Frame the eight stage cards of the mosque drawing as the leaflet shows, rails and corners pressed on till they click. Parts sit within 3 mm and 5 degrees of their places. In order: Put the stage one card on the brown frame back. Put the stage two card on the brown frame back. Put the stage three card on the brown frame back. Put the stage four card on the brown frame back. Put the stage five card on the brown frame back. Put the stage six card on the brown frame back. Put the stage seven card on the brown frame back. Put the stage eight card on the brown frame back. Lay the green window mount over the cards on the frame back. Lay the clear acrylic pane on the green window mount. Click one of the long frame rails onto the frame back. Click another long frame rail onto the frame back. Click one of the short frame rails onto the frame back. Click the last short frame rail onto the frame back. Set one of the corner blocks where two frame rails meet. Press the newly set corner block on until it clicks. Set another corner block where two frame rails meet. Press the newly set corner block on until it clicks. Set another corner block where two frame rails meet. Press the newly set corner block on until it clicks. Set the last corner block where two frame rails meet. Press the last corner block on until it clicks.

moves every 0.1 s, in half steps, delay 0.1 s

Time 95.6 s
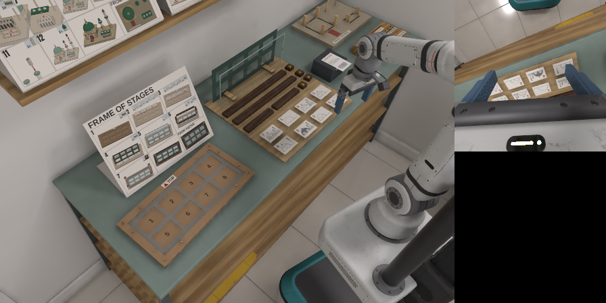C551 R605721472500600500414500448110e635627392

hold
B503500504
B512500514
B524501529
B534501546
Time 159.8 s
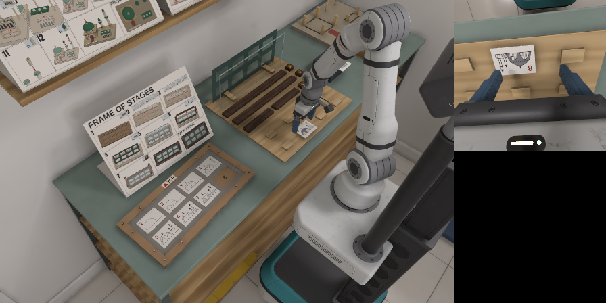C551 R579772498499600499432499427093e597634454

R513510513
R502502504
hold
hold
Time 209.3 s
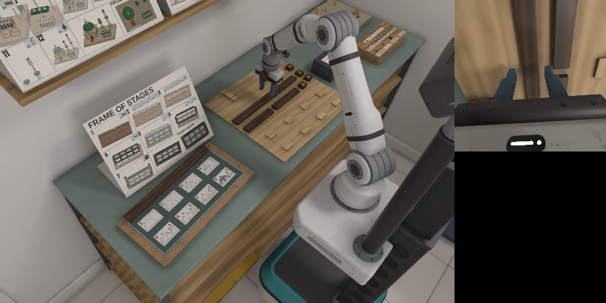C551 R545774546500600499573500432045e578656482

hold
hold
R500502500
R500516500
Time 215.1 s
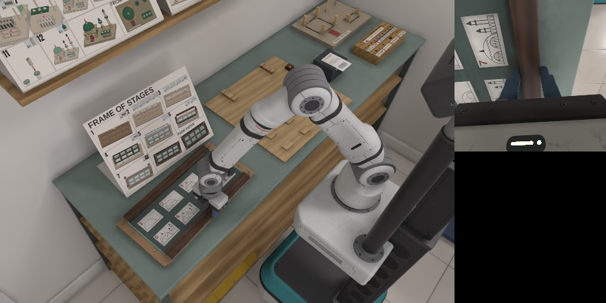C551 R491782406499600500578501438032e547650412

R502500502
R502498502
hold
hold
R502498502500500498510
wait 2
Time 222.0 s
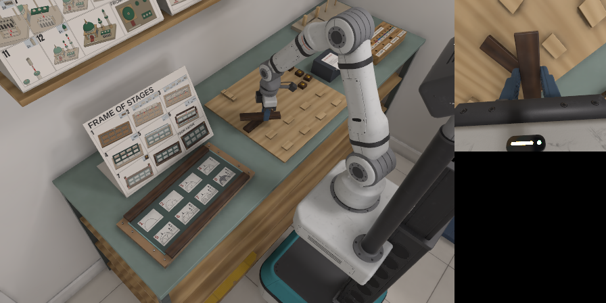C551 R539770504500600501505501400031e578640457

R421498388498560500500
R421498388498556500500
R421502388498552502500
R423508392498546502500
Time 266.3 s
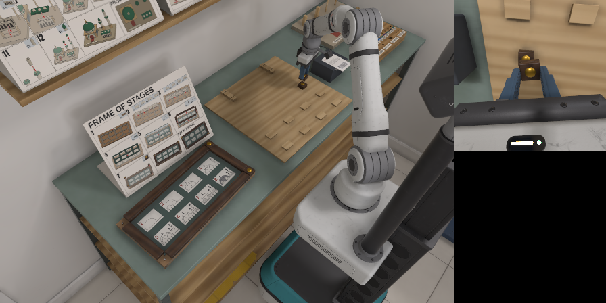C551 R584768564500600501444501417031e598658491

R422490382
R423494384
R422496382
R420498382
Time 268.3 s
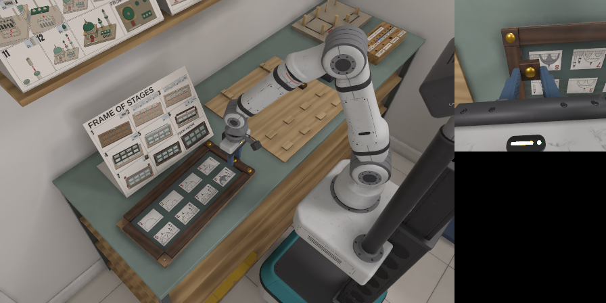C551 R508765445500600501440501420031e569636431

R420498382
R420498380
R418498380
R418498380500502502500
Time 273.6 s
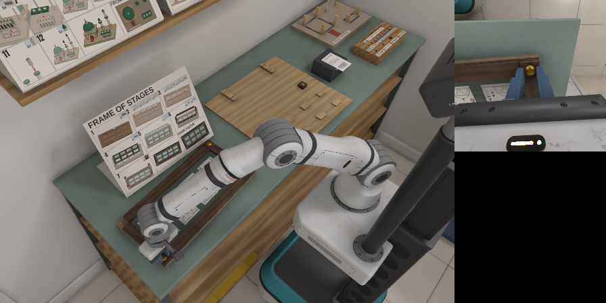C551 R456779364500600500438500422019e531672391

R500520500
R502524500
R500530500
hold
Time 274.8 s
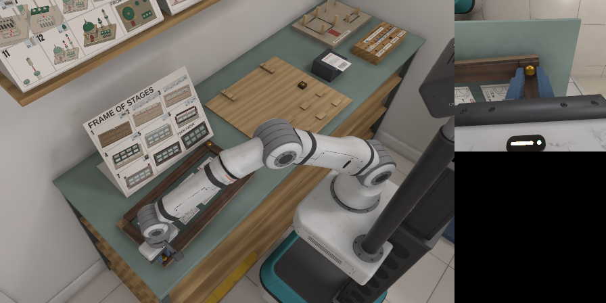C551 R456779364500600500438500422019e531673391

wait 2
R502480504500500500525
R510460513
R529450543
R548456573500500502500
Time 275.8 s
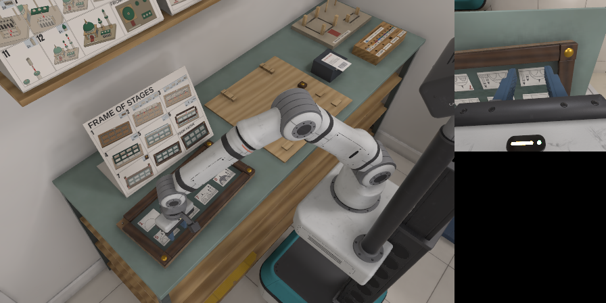C551 R468768383499600501437500422044e542656402

R578498620
R578500620502502500500
R578502620502502500500
R578502620504502502500
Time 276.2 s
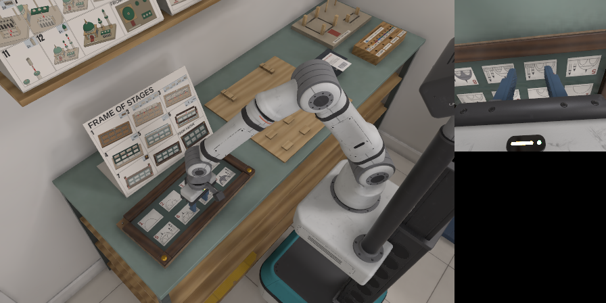C551 R483768408497600501437499422044e553645413

R578500620
R578500620504502502500
R576502620
R578504620504502502500
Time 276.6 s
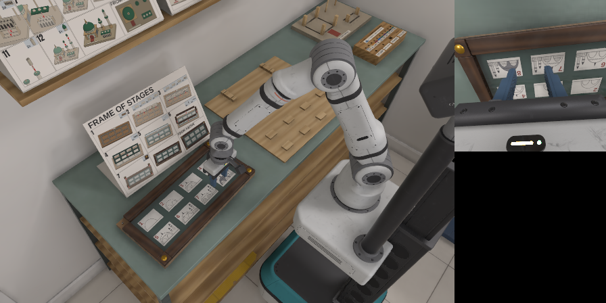C551 R499768432496600503436499423044e562639424

R578502620
R578502622504502502500
R578502622
R576502622504502502500
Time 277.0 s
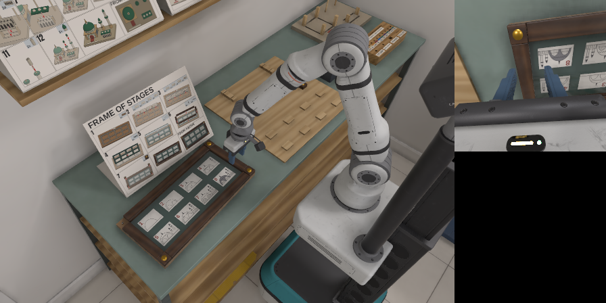C551 R514768456494600504435499424044e571636434

R576500622
R578502622504502502500
R578502622
R578502622504502502500
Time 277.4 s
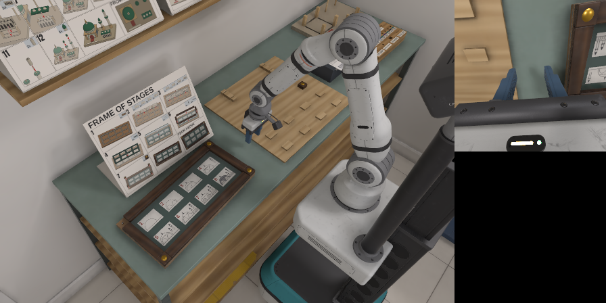C551 R529769480493600505434499424044e578635443

R578502622
R578502622504502502500
R578500624
R578502624504502502500
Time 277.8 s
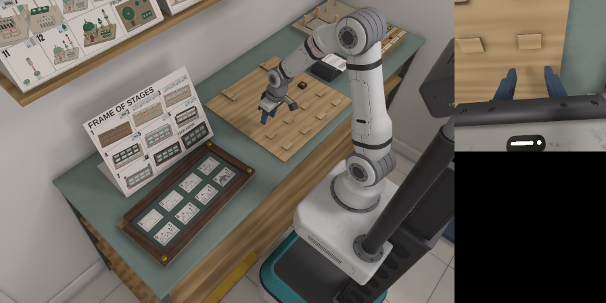C551 R545769504491599507434499425044e584637454

R578502624
R578504622502502502500
R578502622502502502500
R580504622504502502500
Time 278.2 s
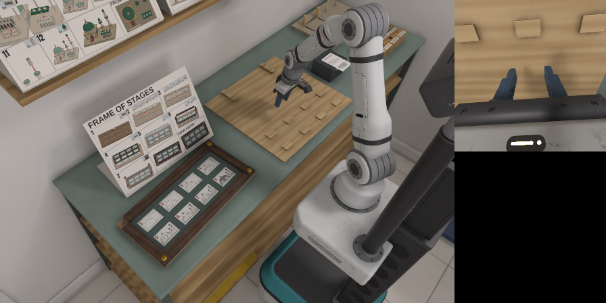C551 R560769528490599508433499426044e590641467

R578506622
R578510620
R573514615502502500500
R566518603
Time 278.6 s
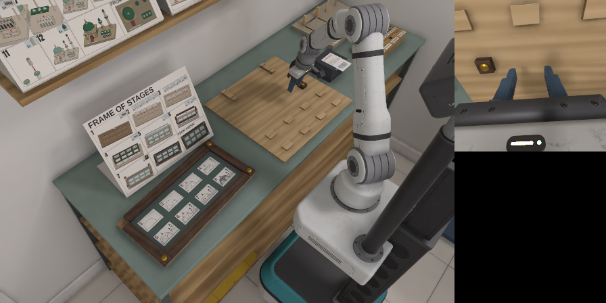C551 R575771552489599510432500426044e597649480

R549518577
R532516553
R515508526
R507502509
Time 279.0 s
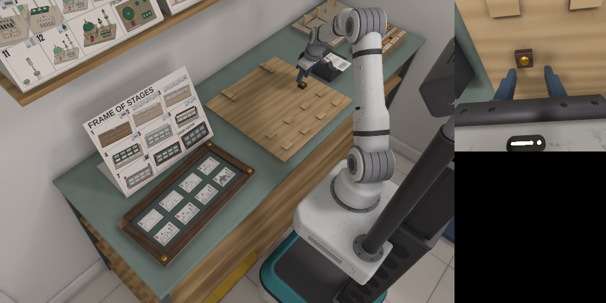C551 R585774569489599510432500427044e601657491

hold
hold
hold
R498516500
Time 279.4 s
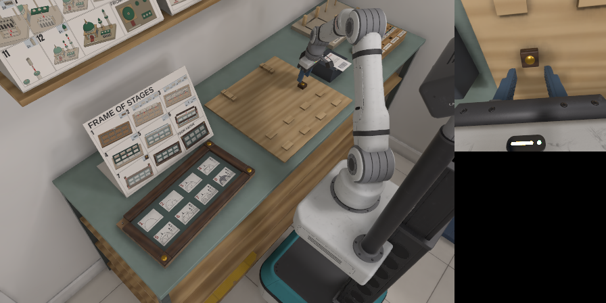C551 R586775570489599510432500427044e602658492

R500532500
R500538500
R500532500500500502475
R500518498
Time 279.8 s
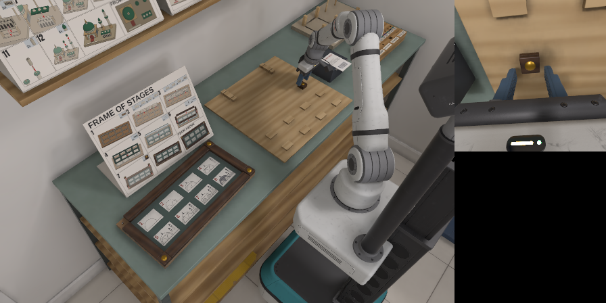C551 R586780570489599510432500427044e601660494

hold
hold
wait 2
R500496500
R500478500
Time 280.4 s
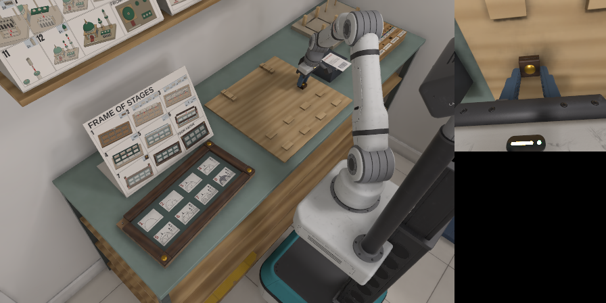C551 R586782570488599511432500427031e601661495

R496458496
R479442478
R457442457
R430452431
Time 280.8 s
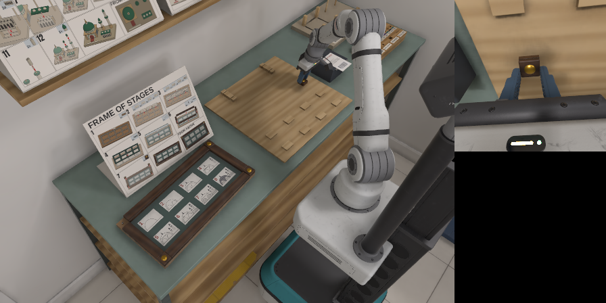C551 R585775568488599511432500427031e601657491

R412466413
R403478402500498500500
R400486400
R400492400498498500500
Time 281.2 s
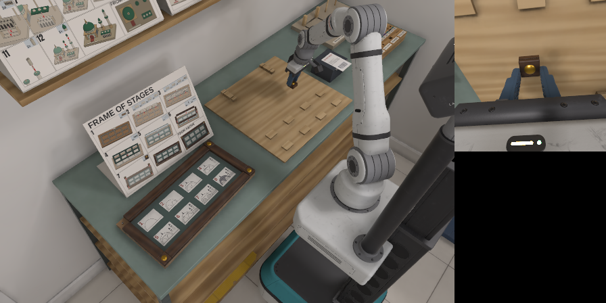C551 R569767552488599511432500427031e594647478

R400494400
R401496402
R400496400500498500500
R400498400
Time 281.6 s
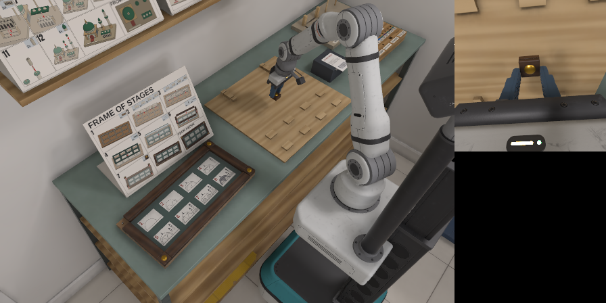C551 R549766532489599511433500426031e586642467

R400498400
R401498402498498502500
R399498403
R400498400
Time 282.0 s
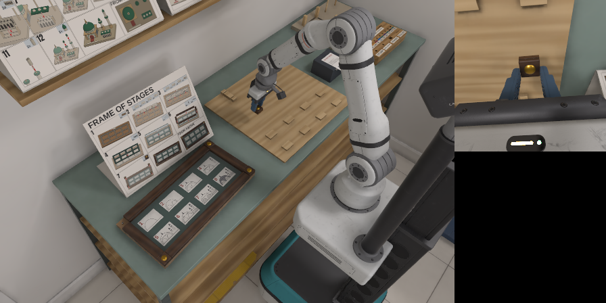C551 R530765512489599511433501425031e578640457

R400498400498498500500
R400498400
R398498401498498502500
R398498401500498502500
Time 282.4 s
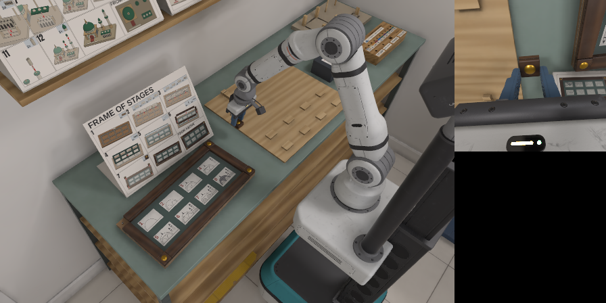C551 R510765491489599510434501425031e570640448

R398498401
R400498400
R400498400498498500500
R400496400
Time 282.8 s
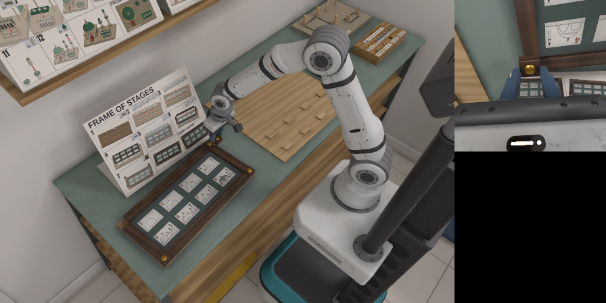C551 R491765471488599511435501424031e560643439

R398498401
R398498401498498502500
R400498400
R402498400500498502500
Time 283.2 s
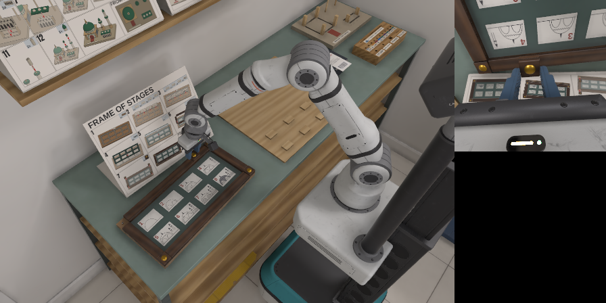C551 R471764451489599510436501423031e549649431

R400498400500498500500
R401498402
R401500402
R403502402500498502500
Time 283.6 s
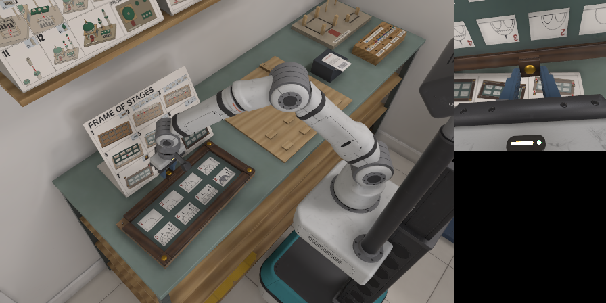C551 R451764431489599510437501423031e538658422

R402504400
R403508402
R405514404498498502500
R414526415
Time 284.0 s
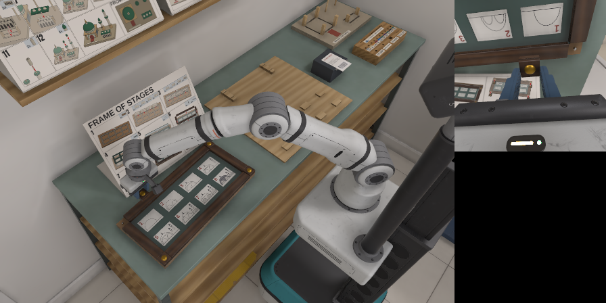C551 R432765410489599510437501422031e525675412

R428536430
R455542457
R480542480
R496524496
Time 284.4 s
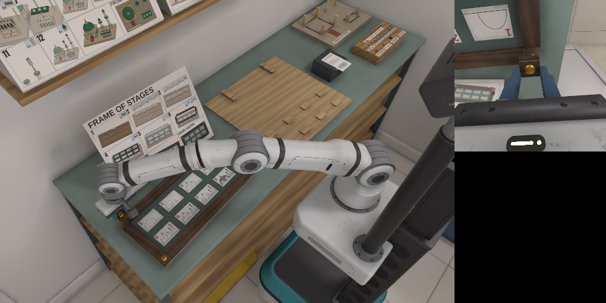C551 R417772396488599510438500422031e515700404

hold
hold
hold
hold
R500502500
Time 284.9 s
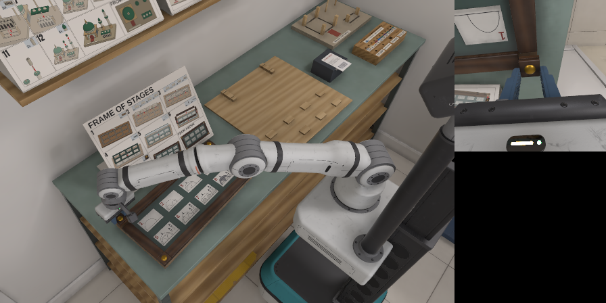C551 R417775395488599510438500422031e515702404

R500504502
R498508502
R498510502
R500512500
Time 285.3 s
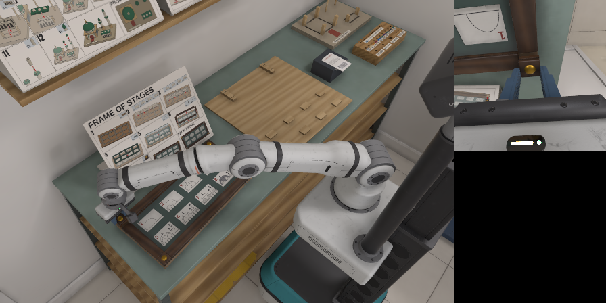C551 R417776396488599510438500422031e515702404

R502510500
R504508500
R504508500
R502508500
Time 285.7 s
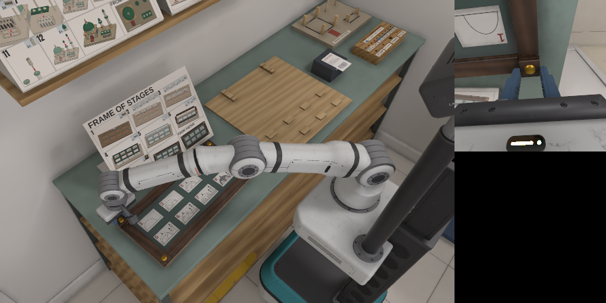C551 R417778396488599510438500422031e515703404

R500508500
R500508500
hold
hold
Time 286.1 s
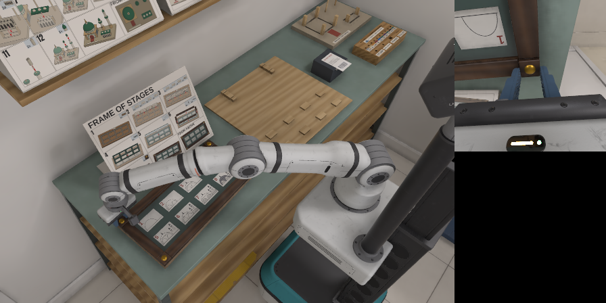C551 R417780396488599510438500422031e514703404

hold
R500500500500500500510
R500500500500500500507
hold
hold
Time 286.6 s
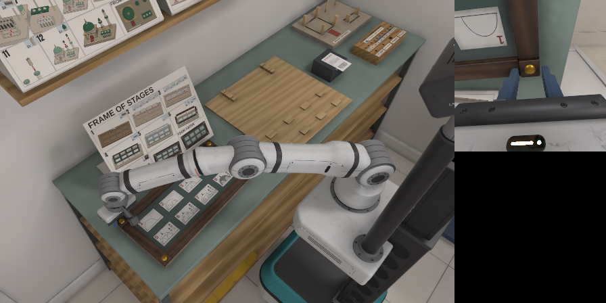C551 R417780396488599510438500422040e514703404

R500498500
R500494500
R500490500
R500490500
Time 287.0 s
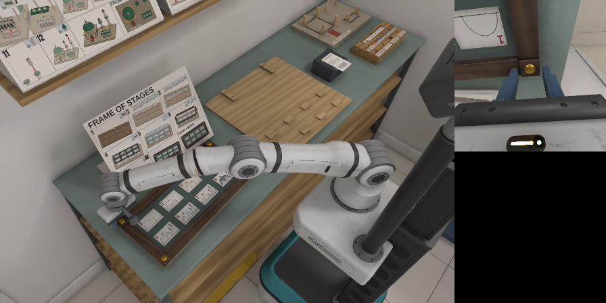C551 R417779396488599510438500422038e514703404

R500492500
hold
R500498500500500500481
hold
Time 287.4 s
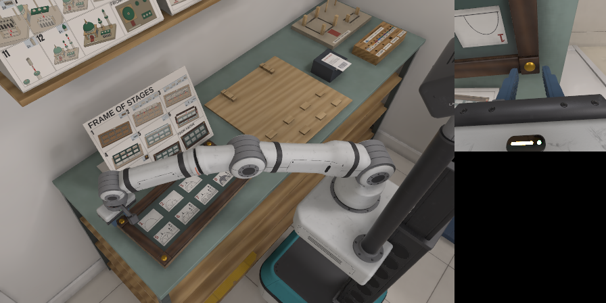C551 R417778396488599510438500422038e515702404

hold
hold
hold
hold
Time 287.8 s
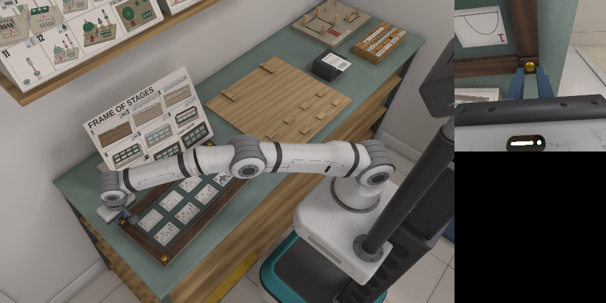C551 R417778396488599510438500422019e515703404

R502502500
R502506500
R500510500
R500520500
R500526500
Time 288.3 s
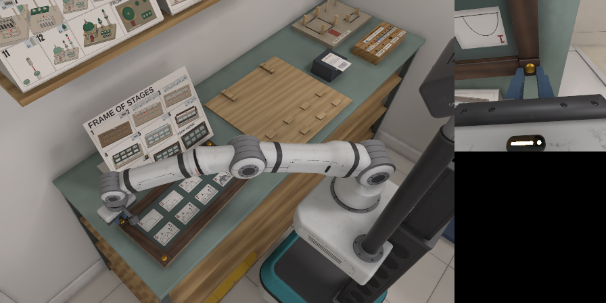C551 R417779396488599510438500422019e515703404

R500534500
R500538500
hold
R498532500
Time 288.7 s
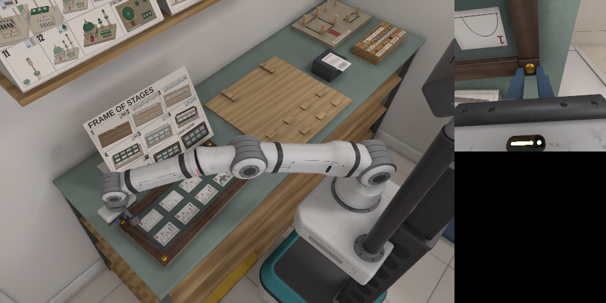C551 R417779396487599510438499422019e514703404

R498518500
R498506500
R500498500
R500494500
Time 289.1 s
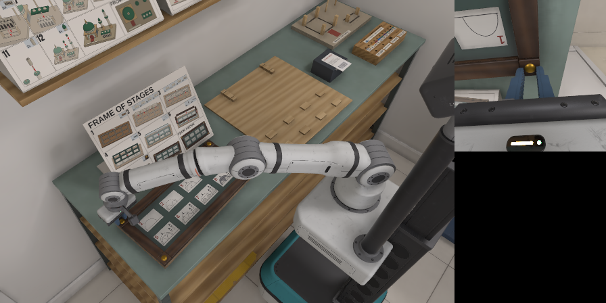C551 R417779396488599510438500422019e514704404

hold
hold
hold
R500480500500500500525
R504456502
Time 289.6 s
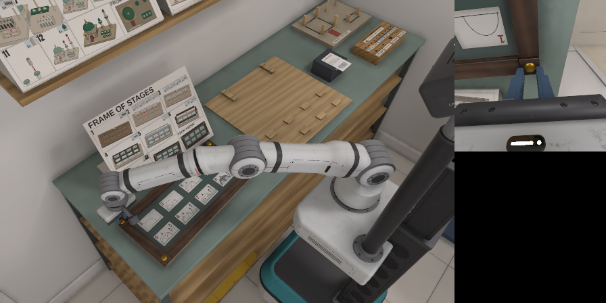C551 R417779396488599510438500422019e515703404

R518430502
R538416502
R567412503
R589418504
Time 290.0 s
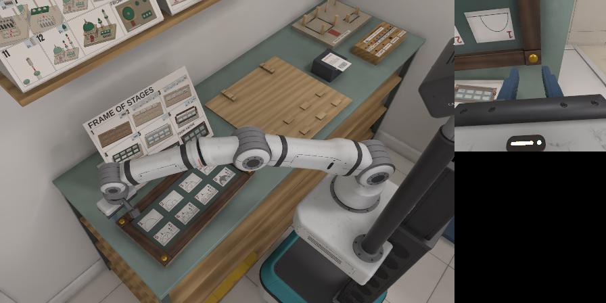C551 R420767396488599510438500422041e518691404

R597430505
R587438504
R567456505
R547472503
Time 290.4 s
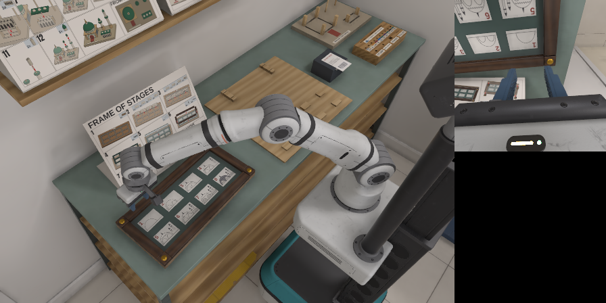C551 R438752397487599510438499422044e533665406

R524490501
hold
hold
hold
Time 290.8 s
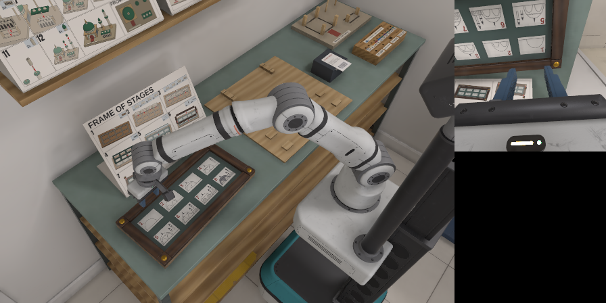C551 R445749398487599510438500422044e538659406

hold
hold
hold
hold
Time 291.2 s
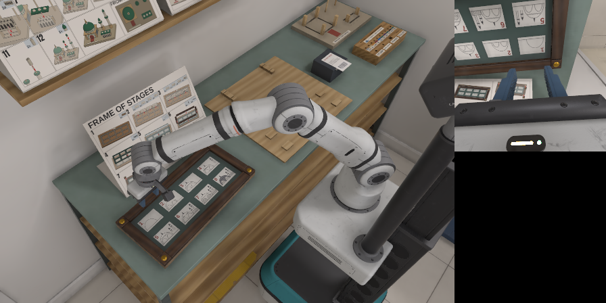C551 R444749398488599510438500422044e538659406

hold
hold
hold
hold
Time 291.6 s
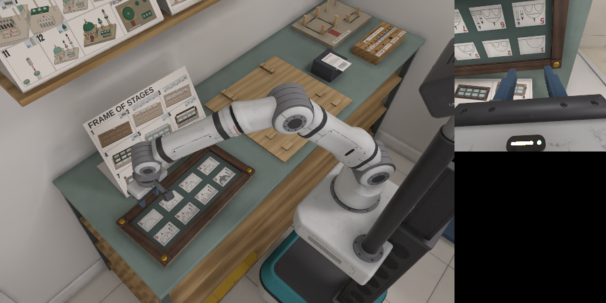C551 R444749398488599510438500422044e538659406

done
